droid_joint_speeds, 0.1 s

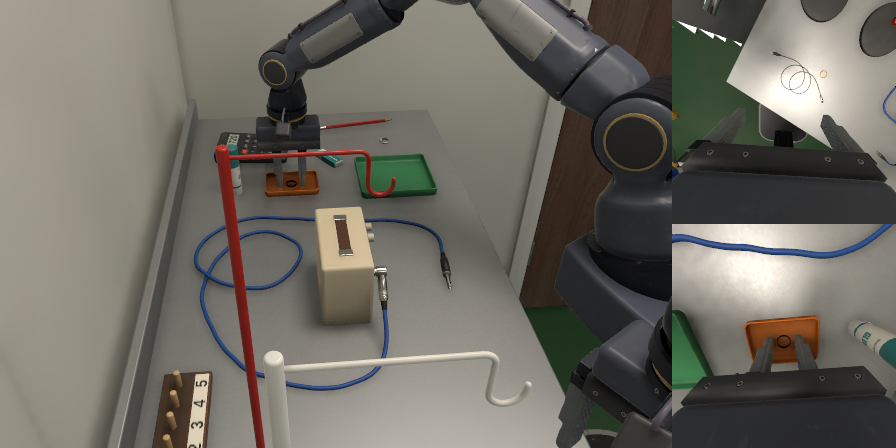R joints 77 46 17 62 -24 56 -115, 261 -721 16, 0 1 -100, 86 -52 0, 30. L joints -32 33 -6 95 -17 62 36, 443 44 209, 0 0 -100, 0 -100 0, 110. Torso joints 527. Base. Camera 757 104 623, -47 -65 -60, -81 59 0

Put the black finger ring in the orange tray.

[0.00, -0.05, 0.01, 0.00, 0.01, 0.04, -0.01, 0.68, 0.00, 0.00, 0.00, 0.01, 0.00, 0.00, 0.00, 0.00, 0.000, 0.000, 0.000, 0.00]
